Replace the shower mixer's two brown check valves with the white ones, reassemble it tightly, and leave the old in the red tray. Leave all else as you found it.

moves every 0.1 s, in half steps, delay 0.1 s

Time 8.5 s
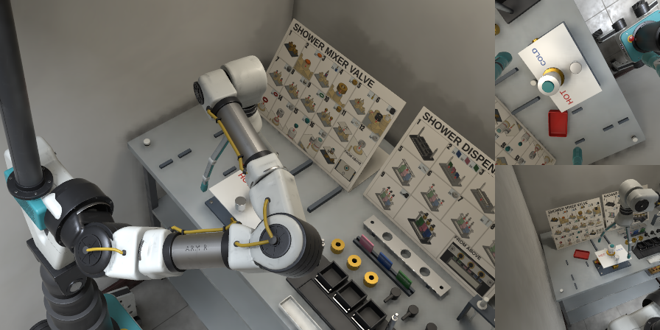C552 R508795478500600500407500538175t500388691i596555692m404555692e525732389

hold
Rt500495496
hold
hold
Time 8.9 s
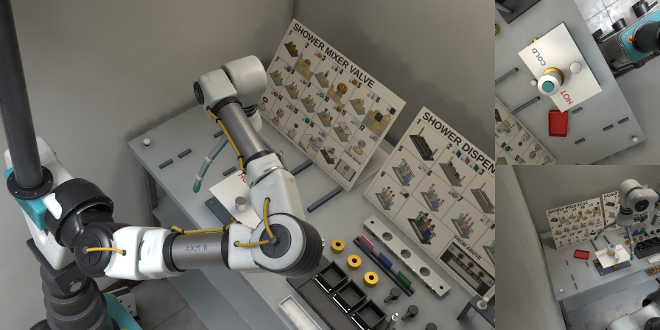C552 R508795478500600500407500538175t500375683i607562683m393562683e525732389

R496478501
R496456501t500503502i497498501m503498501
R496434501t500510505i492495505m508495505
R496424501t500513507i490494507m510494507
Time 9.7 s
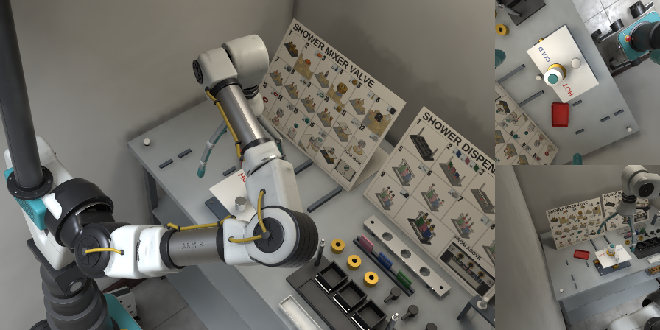C552 R508780478500600500407500538175t500394694i592553694m408553694e522727390

R496522501t500511506i490494506m510494506
R496550499t500510503i490494503m510494503
R496574499500498502500t500512501i490494501m510494501
R496590501t500512500i490494500m510494500e518538489
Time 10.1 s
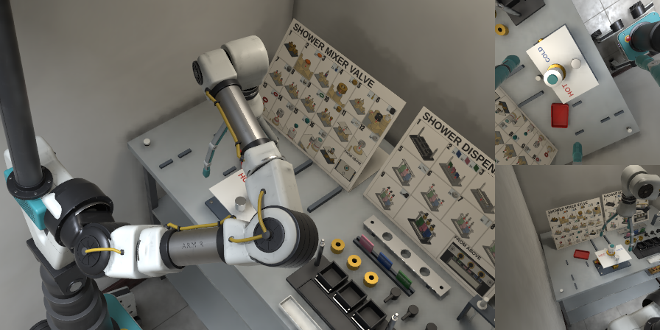C552 R508784478500600500407500538172t500408700i580546699m420546699e523728390

R496600501t500511500i490494500m510494500e518540489
R496604501500500500500t500511500i490494500m510494500e519542493
R496604499t500511500i489494500m511494500e519544493
R496600499t500511500i489494500m511494500e519544491
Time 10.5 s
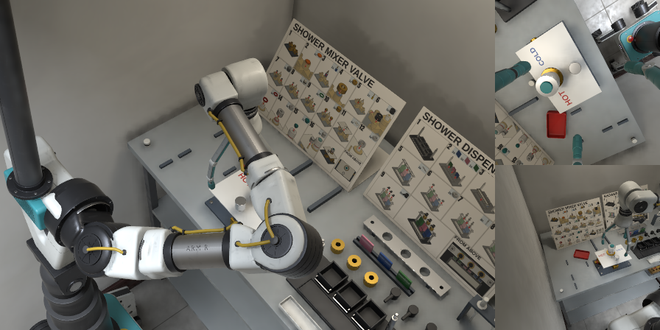C552 R508801478499600500407500537137t500425700i565537699m435537699e526735389

R496588499t500511500i489494500m511494500e515538493
R496570499t500511500i489494500m511494500
R496550501t500511500i489494500m511494500
R496534501t500511500i489494500m511494500
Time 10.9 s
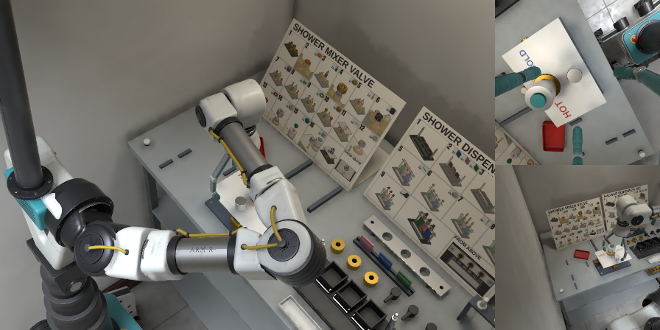C552 R508813478499600500407499537106t500440700i551530699m449530699e528740389

R498522500t500511500i490494500m511494500
R498516500t500511500i490494500m510494500
Rt500512500i490494500m510494500
R496506501t500512500i490494500m510494500
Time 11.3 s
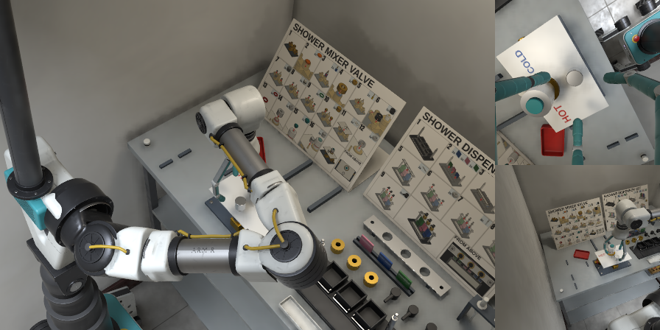C552 R508816478499600500407499537076t500454700i538522699m462522699e529741389

Rt500512500i490494500m510494500
Rt500504499i495497499m505497499
Rt500518496i478487495m521487495
Rt500504500i497498500m502498500
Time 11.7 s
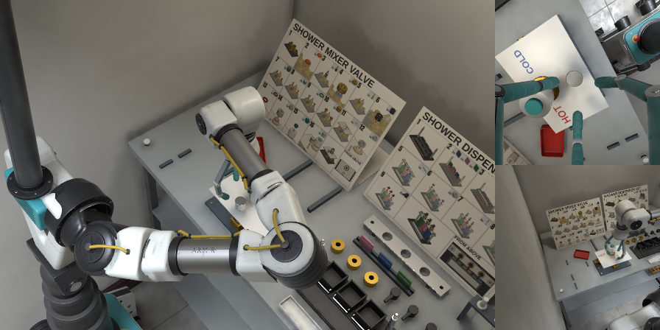C552 R508817478499600500407499537049t500467699i526515698m474515698e529741389

Rt500513498i486492497m514492497
R499502496t500495502i509505503m492505503
R502508489500500498500t500496501m494504502
R505516483500498498500
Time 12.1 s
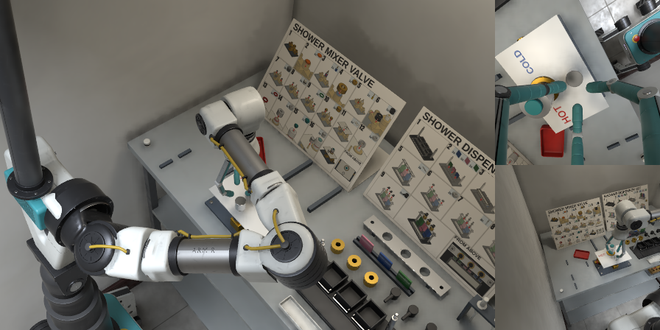C552 R508817478499600500407499537037t500473699i521512698m479512698e529741389

R507524481
R507532483
R502540489
R501542494
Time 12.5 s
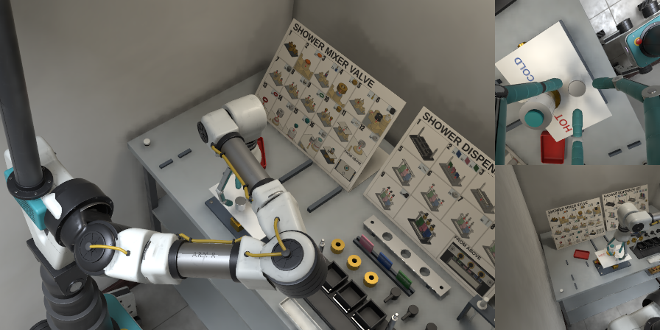C552 R509821475500600500407500536049t500469699i527515700m473516700e529744386

R498538498
R498528500
hold
hold
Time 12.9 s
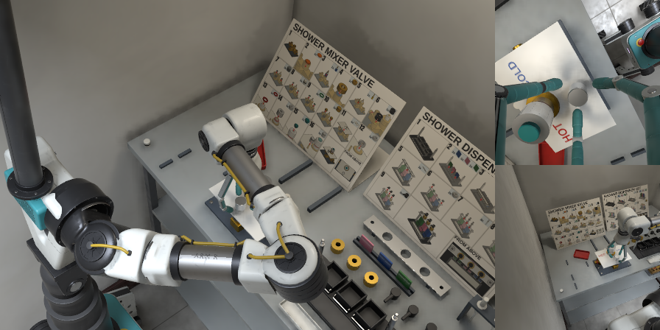C552 R509826474500600500407500536049t500469699i527515700m473516700e530747386

hold
hold
Rt500504500i496498500m504497500
Rt500510500i491495500m509495500
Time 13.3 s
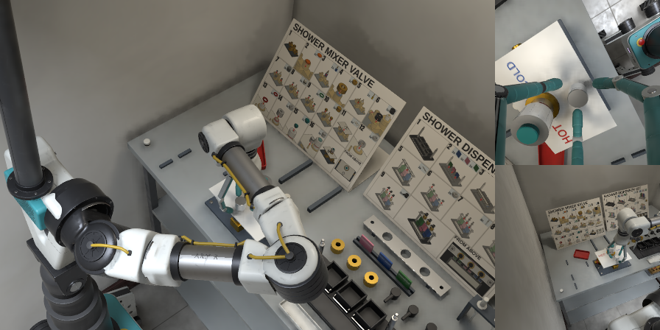C552 R509827474500600500407500536049t500469699i527515700m473516700e531747386

Rt500512500i489494500m511494500
Rt500512500i489494500m511494500
Rt500502500i497498499m503498499
Rt500506497i491495496m509495496
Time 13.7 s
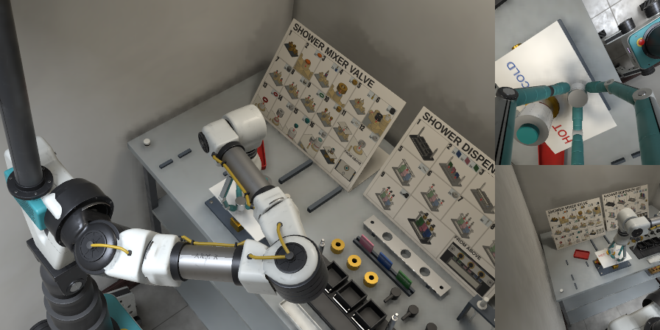C552 R509827474500600500407500536025t500482700i517510700m483510700e531747386

Rt500513495i482489492m518489492
Rt500519493i476486490m524486490
hold
Rt500517494
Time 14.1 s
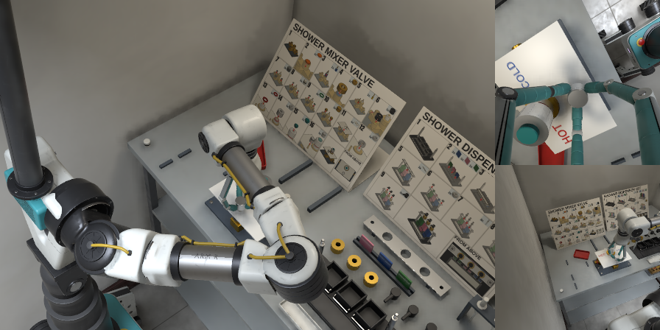C552 R509827474500600500407500536022t500483698i516508699m484508699e531747386

Ri476488490
Rt500516495
Rm524488490
hold
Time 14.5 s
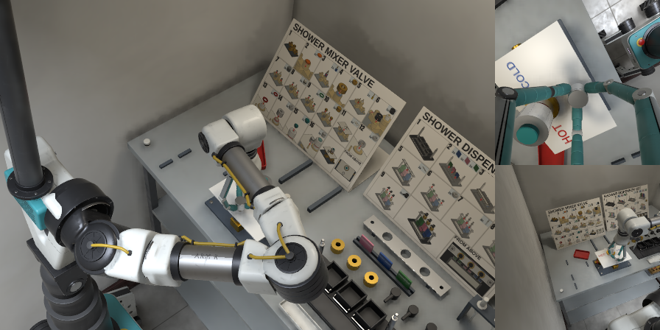C552 R509827474500600500407500536022t500483698i515508699m484509699e531747386

hold
R496484501e495490495
R496470501
R494460503
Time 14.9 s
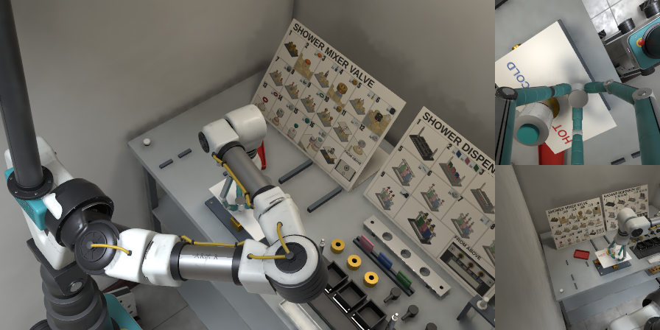C552 R510826474500600500407500536022t500484698i515508699m484509699e531747386

R490464510
R479480532
R463498557t500515495i475489490
R444514587e507472600
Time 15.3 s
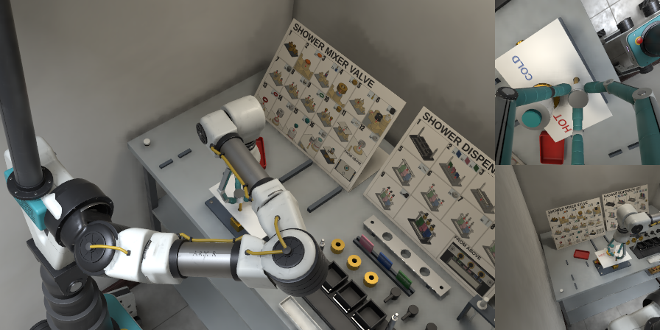C552 R507821478500600500407500536022t500484698i516508699m484509699e530743390

R431526607500498500500e504472629
R423532621500496500500e499478646
R418538626500494500500e494490653
R418542628502492500500e487498650
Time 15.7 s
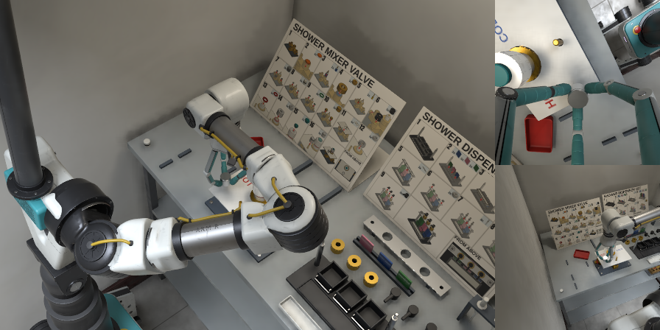C552 R497826496500600499406501535022t500483698i515510699m485509699e530738413

R418544626502490502500e481508647
R418546626502490502500e472512645
R418548626502490502500
R420550625502490500500
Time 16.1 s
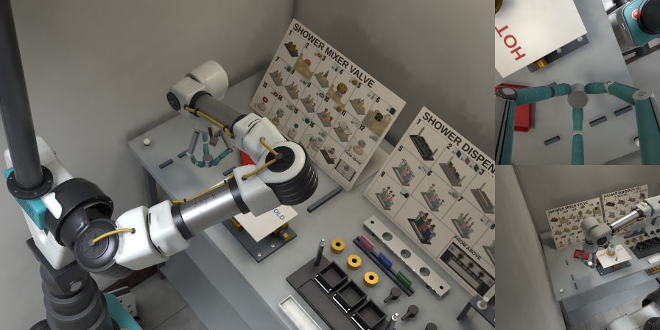C552 R485833516500600499405500530022t500484698i515510699m485509699e526739438

R420552623502490500500
R421554621502490500500e447540629
R423558617502490500500e443544619
R432558601502488500500e447542602
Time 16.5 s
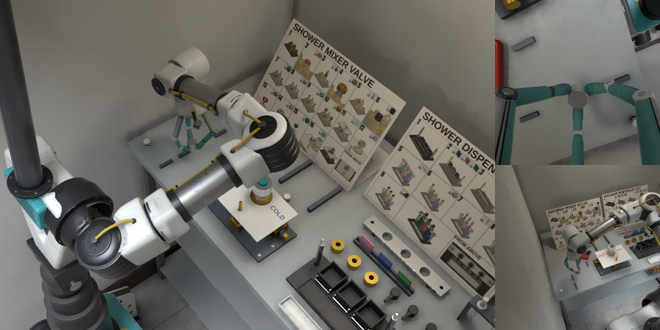C552 R473841535500600499403500524022t500484698i515510699m485509699e518745460

R445558582502488500500
R464552553502490500500
R481542530
R490526512
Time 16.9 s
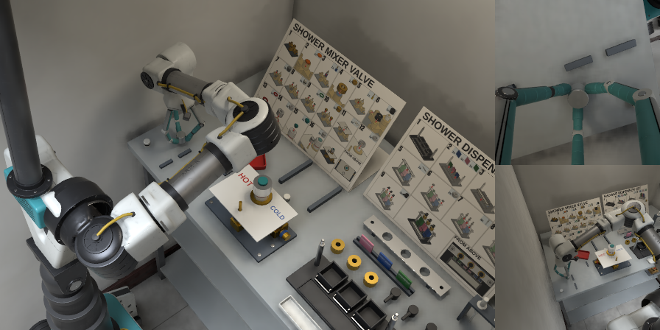C552 R467850546500600499402500519022t500484698i515510699m485510699e512751471

R494514503502498500500t500511496i482490493m518490493
Rt500504499i494497498m506496498
Rt500499500i501500500m499500500
Rt500499500i501501500m499501500
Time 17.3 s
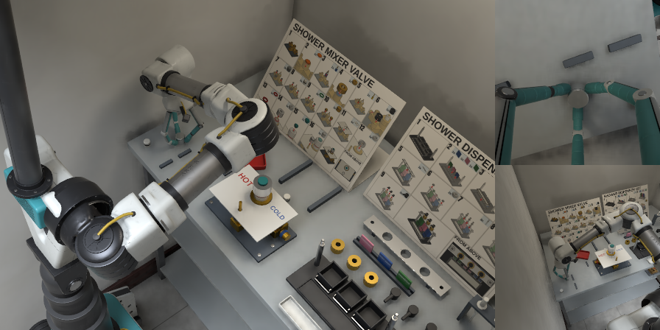C552 R466851547500600500402500518024t500483698i516510699m484510699e512752472

Rt500498500i501501500m499501500
Rt500498500i501501500m499501500
Rt500494500i505503500m495503500
Rt500490501i509505500m491505500
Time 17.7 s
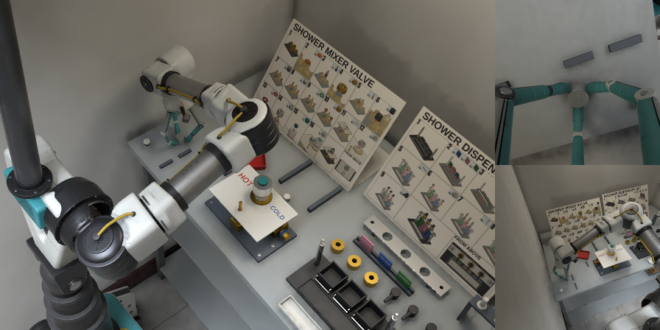C552 R466851546500600500402500518028t500480698i517511699m482511699e512752471

Rt500491501m492504500
Rt500494501i505502500
hold
hold
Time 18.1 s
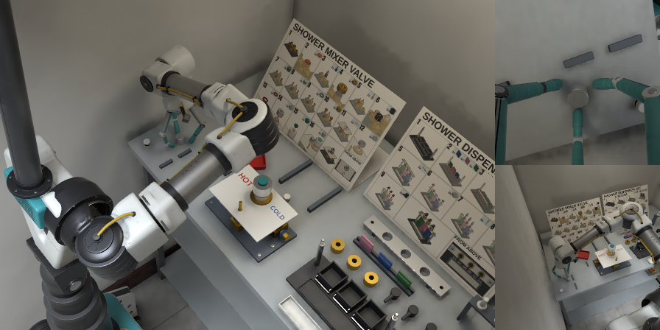C552 R466851546500600500402500518048t500470699i526516699m474516699e512752471

hold
hold
R498482500
R498462500500498500500
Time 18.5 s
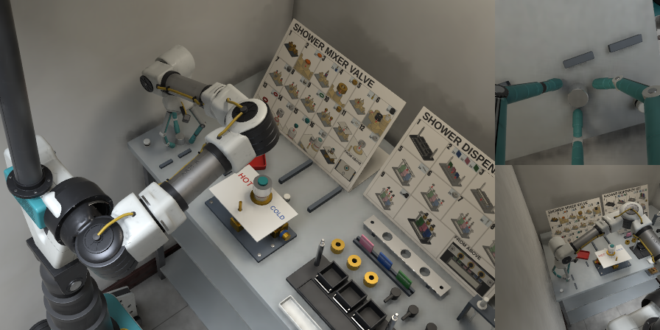C552 R466851546500600500402500518049t500469699i526515699m473516699e512752471

R506446499500488500500
R515444495500476500500e509476480
R541448491500464500500e521482468
R567454487500456500500t500503500i498499500m502499500e531488458
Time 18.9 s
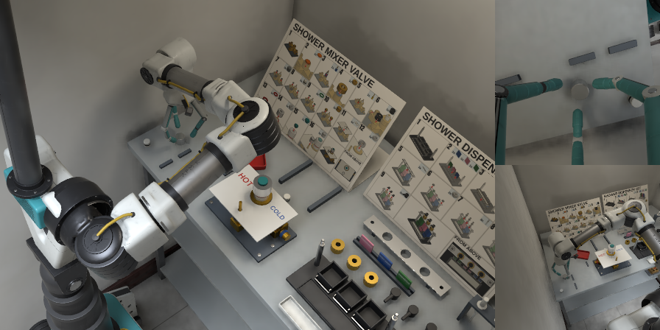C552 R469843546500600500400500508049t500469699i526515699m473516699e513748468

R598464479500452500500i497498500m503498500e547500441
R619474472500452500500t500509498i489494497m511493497e553508430
R634484463500452500500t500502500i498499500m502498500e556512421
R638492454500454500500t500507499i493496499m507496499
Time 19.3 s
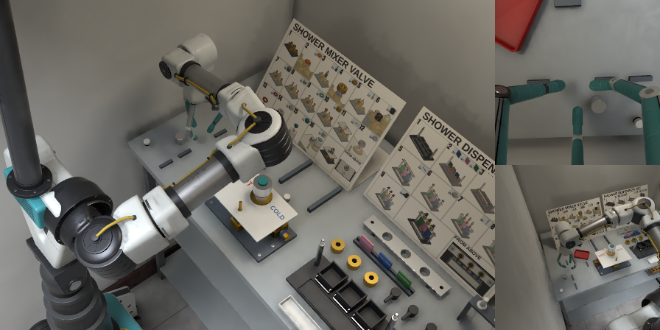C552 R483838543500600500401500486034t500476698i520512698m480511698e518748461

R638498444500456498500t500497501i504502502m496502502
R635504436500458498500m497502501
R630508427500460498500e546518403
R624510418500460498500e542520401
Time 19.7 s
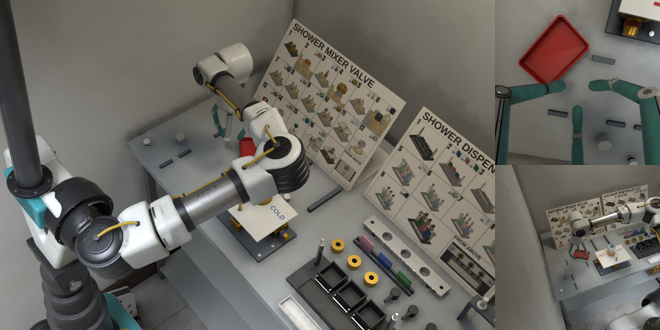C552 R508838533500600501408500460039t500474699i522513699m477513699e529752444

R618512409500460498500e537520398
R611514402500460498500e534520391
R606518395500466500500e529522385
R597520390500474500500e523522386
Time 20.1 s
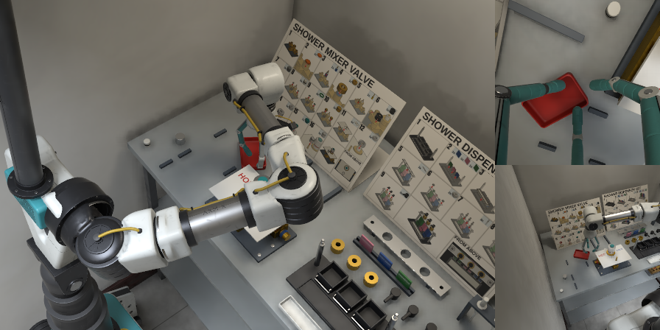C552 R526840518500600501419500441040t500474699i523513700m477513699e534754426

R589522391
R576522398
R559522417498498498500
R538520439
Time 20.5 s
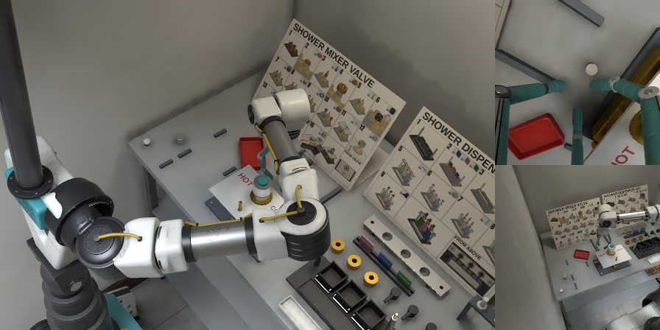C552 R539843501499600501423500436040t500474699i523513700m477513699e536758410

R521514466
hold
hold
hold
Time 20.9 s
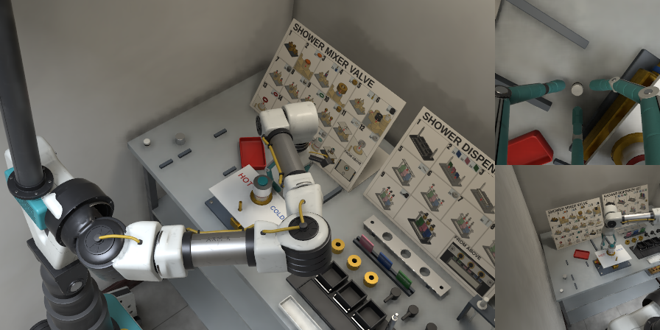C552 R542845497500600500423500436040t500474699i523513700m477513699e537760406

hold
R498512500
R496524501
R496532501
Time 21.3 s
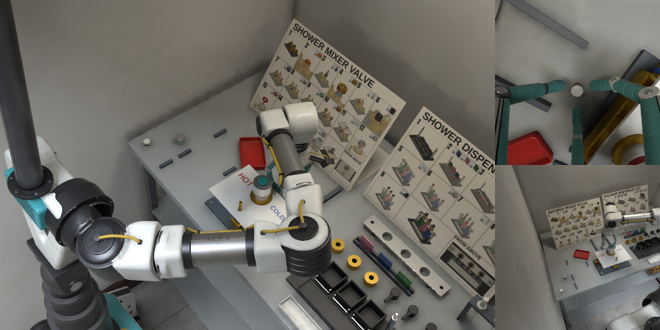C552 R542847497500600500423500436040t500474699i523513700m477513699e537760406

R494532501
R496522501
R496512501
hold
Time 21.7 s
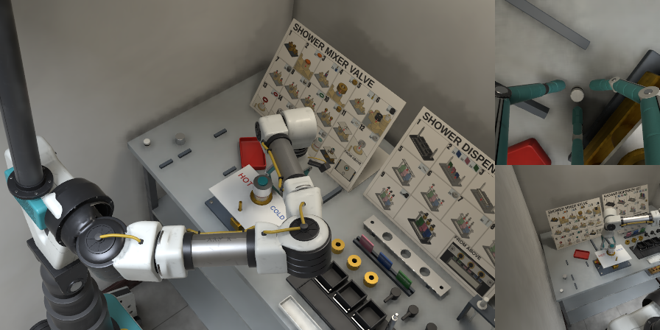C552 R542851497500600500423500436040t500474699i523513700m477513699e537762407

hold
Rt500502500i498499500m502499500
Rt500508500i493496500m507496500
Rt500511500i490494500m510494500
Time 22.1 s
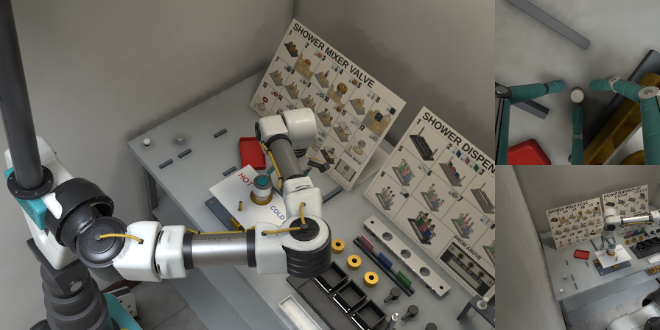C552 R542851497500600500423500436035t500476699i520512700m479512699e537762407

Rt500511500i490494500m510494500
Rt500501500i498499500m502499500
Rt500505499i493496498m507496498
Rt500506498i492495497m508495497
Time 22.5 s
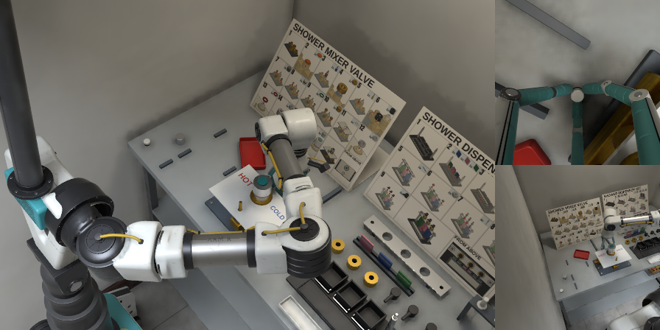C552 R542851497500600500423500436019t500484699i513508700m486508700e537762407

Rt500507498i491495497m509495497
Rt500506498
hold
hold
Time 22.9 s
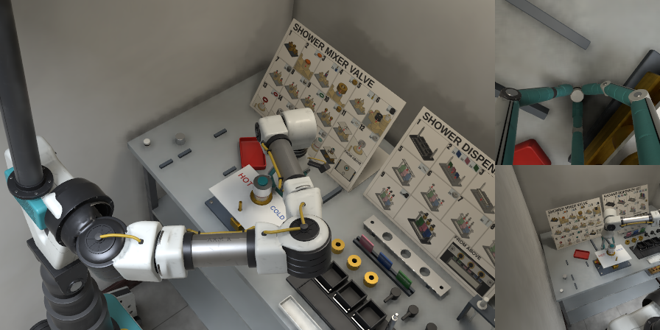C552 R542851497500600500423500436015t500486699i511507699m488507699e537762407

R496474503e498484498
R493450507e496476503
R483428521e494464513
R472422535e494464525
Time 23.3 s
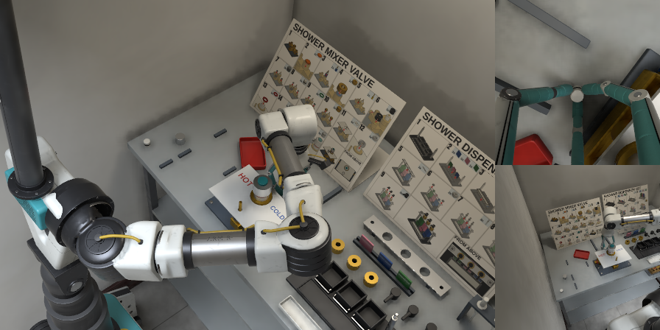C552 R541845498500600500423500436015t500486699i511507699m488507699e537759407

R453424559e491462554
R436434578e486464573
R416450591e485468590
R396468593e484478596
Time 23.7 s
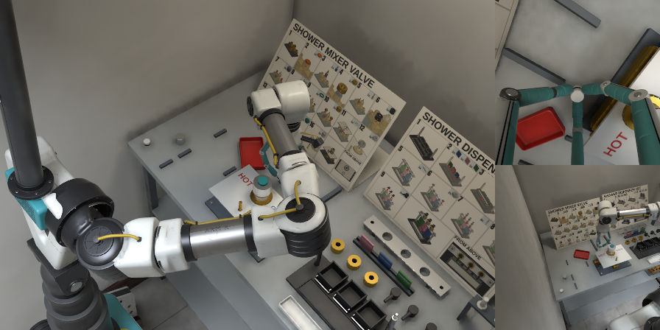C552 R535835507500600500423500436015t500486699i511507699m488507699e535754413

R380488583e481484589
R370502569e482492582
R362520548e484496572
R359532530e484500562
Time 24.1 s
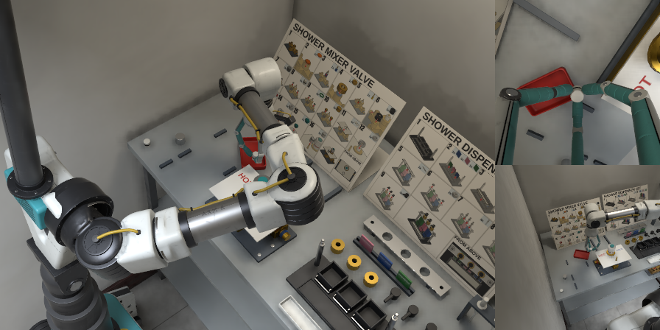C552 R514834521500600500423500436015t500486699i511507699m488507699e532750432

R362548510
R370560498
R393568490
R421570491
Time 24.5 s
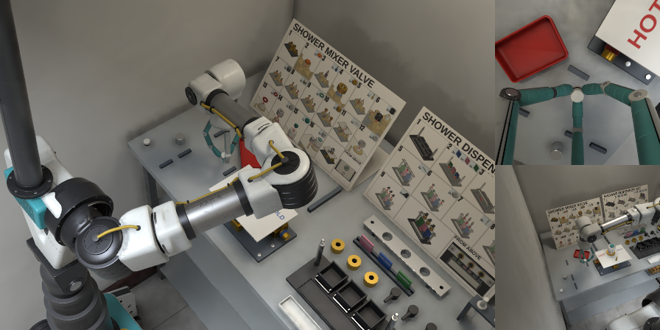C552 R494842522501600500423500436015t500486699i511507699m488507699e530752440

R452560494
R475548496e502522510
R489530498
R494516499502498500500t500504499i494497498m506496498
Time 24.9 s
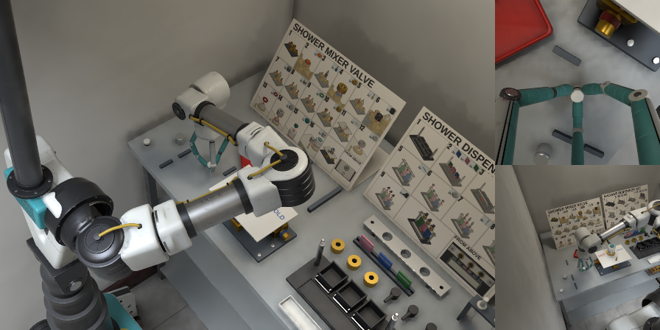C552 R489850521500600500423500436015t500486699i511507699m488507699e530756443

Rt500501499i498499499m502499499
Rt500499500i501500500m499500500
R498500498500500500500t500499500i501501500m499501500
Rt500498500i502501500m498501500
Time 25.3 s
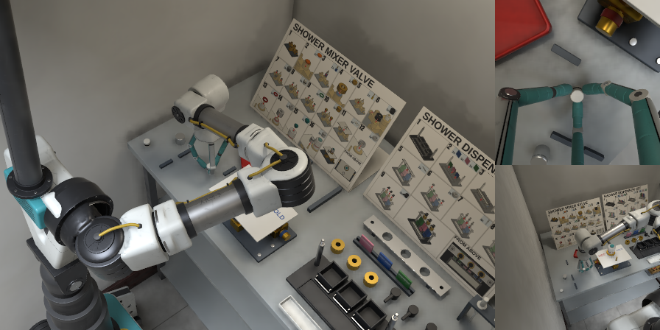C552 R488851521500600501423501436018t500485699i513507699m487508699e530756442

Rt500498500i502501500m498501500
R498500500t500494500i506503500m495503500
Rt500491500i509505500m492505500
Rm493504500
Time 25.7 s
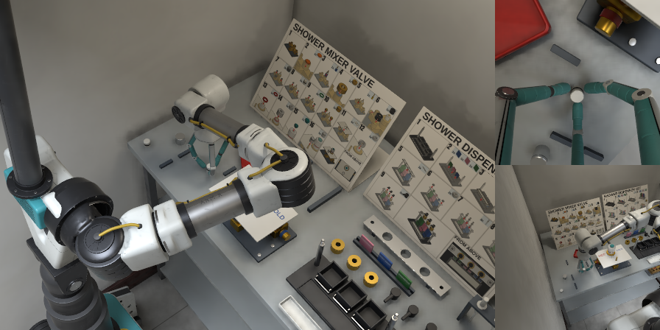C552 R488851521500600500423500436026t500480699i516510699m483510699e530756442

hold
Rt500498501m498501500
hold
hold
